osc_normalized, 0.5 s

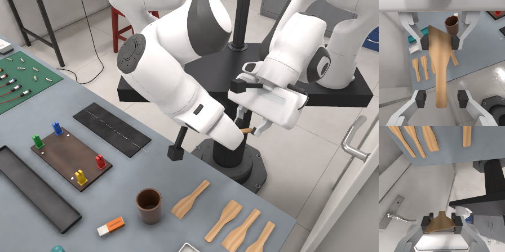R 619 -129 200, -12 58 -81, -79 -55 -28, 34. L 575 -59 181, 56 -46 -69, -79 -54 -28, 49. Camera 1083 -181 703, -69 -2 -72, -3 100 0

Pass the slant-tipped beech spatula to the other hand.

[0.089, -0.135, 0.006, -0.157, -0.172, 0.042, 1.00, -0.239, 0.201, 0.235, 0.003, 0.186, 0.145, -1.00]
